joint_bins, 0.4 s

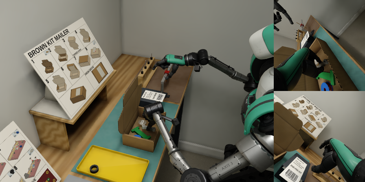R joints 5 41 2 130 32 -50 15, 521 -237 206, 57 13 -81, 79 20 58, 47, tips 15 4 125, 15 89 125, 6 44 74, -10 40 66, -22 39 60. L joints 41 25 -47 98 56 -67 -45, 494 -1 44, 30 2 -95, -6 100 0, 4, tips 15 -33 124, 16 -59 125, 7 -45 63, -11 -42 56, -22 -42 51. Torso joints 304. Base. Camera 205 873 871, 31 -77 -56, -93 -38 1

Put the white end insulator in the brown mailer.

128 128 128 128 128 128 128 125 128 128 128 128 128 128 128 128 128 128 128 128 128 128 128 124 124 124 120 124 137 124 0 124 152 140 124 106 140 128 128 128 128 128 128 128 128 128 128 128 128 128
